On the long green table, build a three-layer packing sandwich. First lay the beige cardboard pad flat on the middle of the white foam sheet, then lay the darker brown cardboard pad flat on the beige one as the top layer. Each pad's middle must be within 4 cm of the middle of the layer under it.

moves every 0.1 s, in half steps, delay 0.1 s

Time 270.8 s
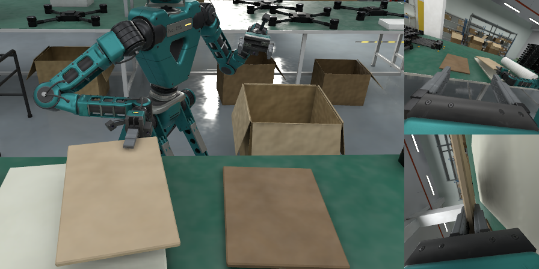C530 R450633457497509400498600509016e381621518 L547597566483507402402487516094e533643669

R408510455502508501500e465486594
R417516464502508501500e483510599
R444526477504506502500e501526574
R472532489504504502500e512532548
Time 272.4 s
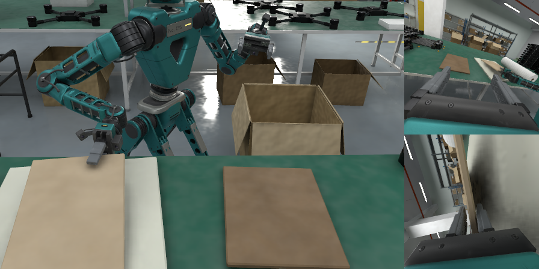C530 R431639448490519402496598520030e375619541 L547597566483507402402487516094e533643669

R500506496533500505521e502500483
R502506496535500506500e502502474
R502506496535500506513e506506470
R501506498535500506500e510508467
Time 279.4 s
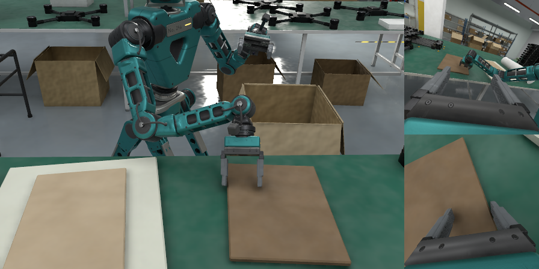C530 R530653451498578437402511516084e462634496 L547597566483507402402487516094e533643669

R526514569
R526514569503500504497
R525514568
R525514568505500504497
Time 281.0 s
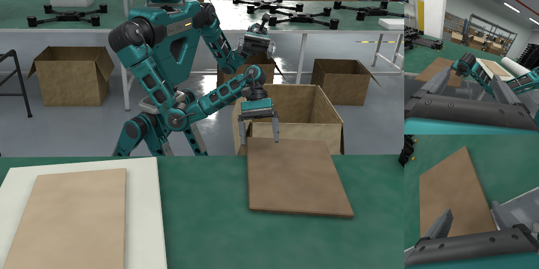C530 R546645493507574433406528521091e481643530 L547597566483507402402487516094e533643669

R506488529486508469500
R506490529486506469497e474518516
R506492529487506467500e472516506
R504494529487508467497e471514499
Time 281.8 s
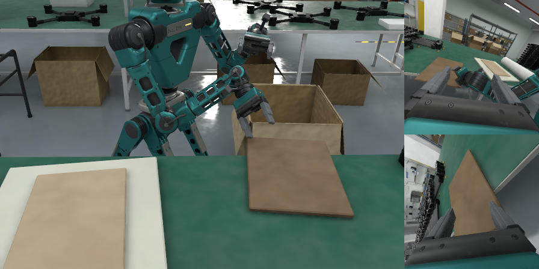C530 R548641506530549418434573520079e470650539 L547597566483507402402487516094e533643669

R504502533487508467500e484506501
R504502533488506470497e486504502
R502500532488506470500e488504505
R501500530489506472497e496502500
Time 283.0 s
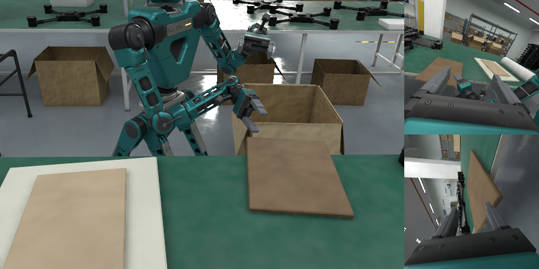C530 R549642518536521409471595510061e465652540 L547597566483507402402487516094e533643669

hold
R500500500500500500497
hold
R500500500500500500497
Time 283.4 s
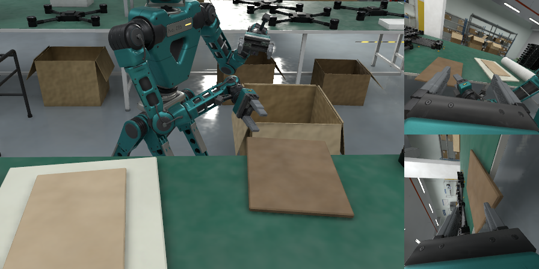C530 R549642518536522409470595511055e465652540 L547597566483507402402487516094e533643669

hold
R502500501500500500495
R515502510498502499500e518494495
R529506519497502496500e535486493
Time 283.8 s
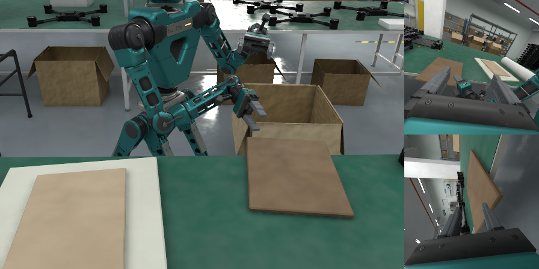C530 R550642519536522409470595511047e465652540 L547597566483507402402487516094e533643669

R525520517494506486500e528488498
R514536512491508478496e516494499
R503544508490510475500e510496503
R496546503488512474500e510496503
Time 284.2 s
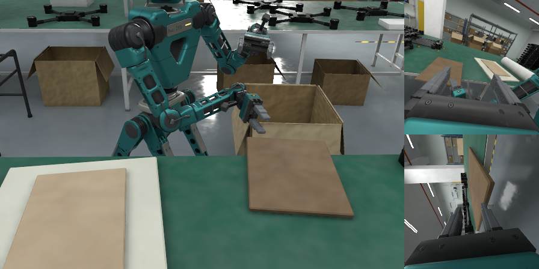C530 R554647522533512407482598507043e471650539 L547597566484507402402487516094e533643669

R497542492490510475500e511496501
R502534479492508480500
R509520464496504489500
R514508449500502496493
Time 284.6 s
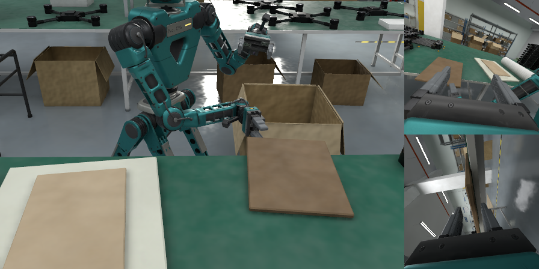C530 R554656519527500404499600500043e473649539 L547597566484507402402487516094e533643669

R514502444
R514500449500500500485
R513498460
R508500470
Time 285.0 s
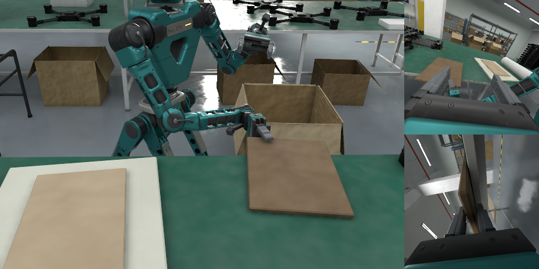C530 R557656508527499404500600499028e474648535 L547597566483507402402487516094e533643669

R503502484
hold
hold
R500498500500500500482
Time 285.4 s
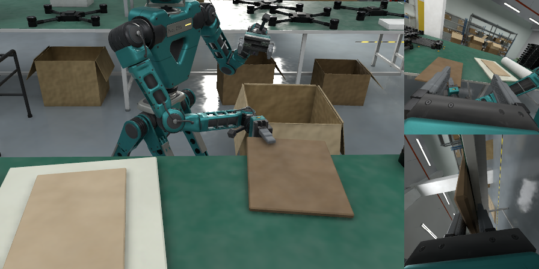C530 R558656505527500404500600500028e475647533 L547597566483507402402487516094e533643669

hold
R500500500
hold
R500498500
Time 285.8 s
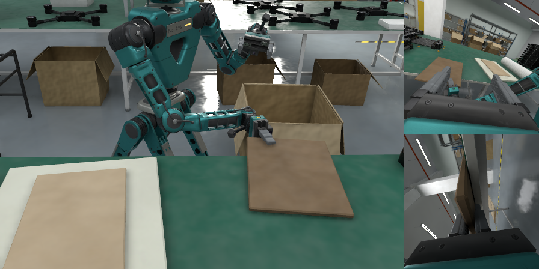C530 R558656505527500404500600500018e475647532 L547597566483507402402487516094e533643669

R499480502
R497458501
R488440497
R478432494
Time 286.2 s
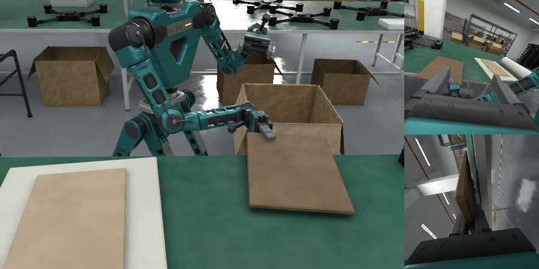C530 R558650505527501404500600501020e474647532 L547597566483507402402487516094e533643669

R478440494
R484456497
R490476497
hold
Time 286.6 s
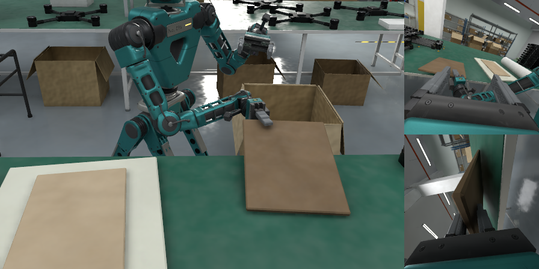C530 R554639503527500404500600500027e472648528 L547597566483507402402487516094e533643669

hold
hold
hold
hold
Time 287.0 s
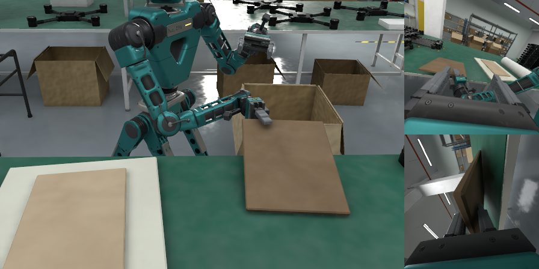C530 R553638503527500404500600500028e471648527 L547597566483507402402487516094e533643669

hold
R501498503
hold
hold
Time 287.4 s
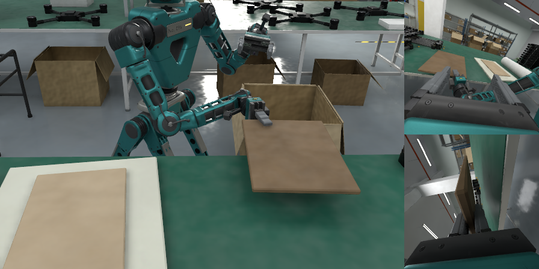C530 R554638504527500404500600500018e472648528 L547597566483507402402487516094e533643669

hold
R482496487500496500500
R459494471500492500500e450508457
R434492457498488499500e423508440
R423488449498486499500e404504433
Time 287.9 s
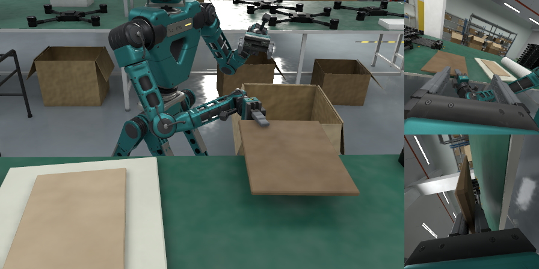C530 R549638501530502405500600502018e466649523 L547597566483507402402487516094e533643669

R416488443500486500500e393494432
R415486443498486499500e390480433
R414486444498486499500e386466433
R414488444498488499500e384450436
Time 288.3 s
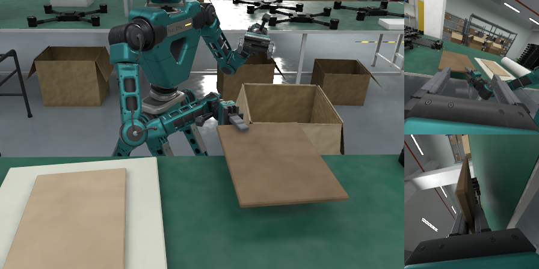C530 R531635489542502409499600502018e443647508 L547597566483507402402487516094e533643669

R413488442499488497500e382430436
R412488443501486498500e386406437
R411488445500488500500
R410488447498490499500
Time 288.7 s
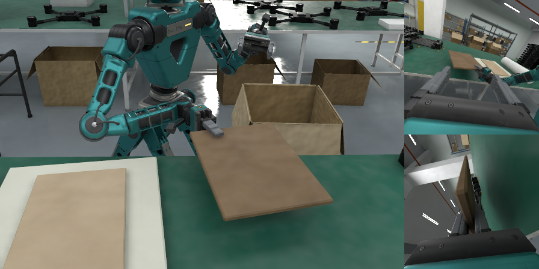C530 R512633476552503415499600504018e416631493 L547597566483507402402487516094e533643669

R409488449498492499500
R406490452500494500500
R407492454500496500500
R408492457500498500500
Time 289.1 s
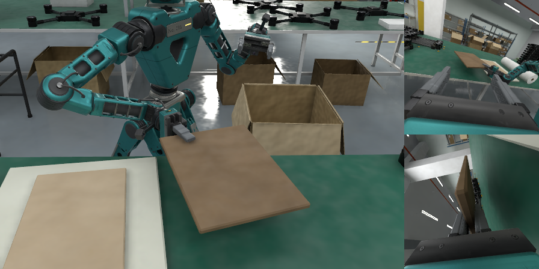C530 R492631466559505419498600505018e401595481 L547597566483507402402487516094e533643669

R403494457
R399494457500504500500
R395494460500506500500
R393494463500506500500
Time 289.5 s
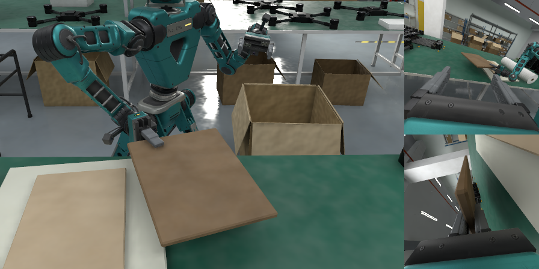C530 R471630457560507420498600507018e411562477 L547597566483507402402487516094e533643669

R390496466500508500500
R389498468500512500500
R390500470500512500500
R389500472500512500500e501504498
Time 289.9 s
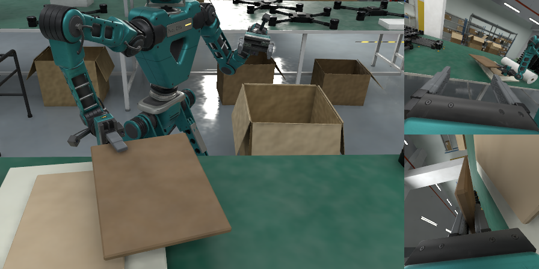C530 R448630450556509417497600509018e416553478 L547597566483507402402487516094e533643669

R389500472500512500500e500510496
R391502473500512500500
R398506477502512501500
R408512479502510501500
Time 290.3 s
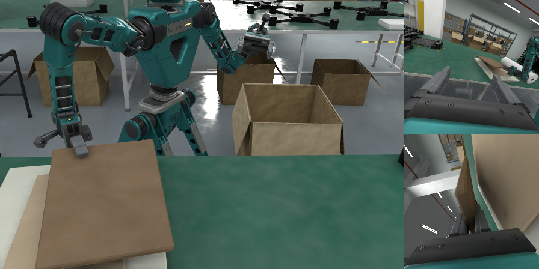C530 R424630444549511413498599511018e416554478 L547597566483507402402487516094e533643669

R438524485502506501500
R470532494502504501500
R490522497
hold
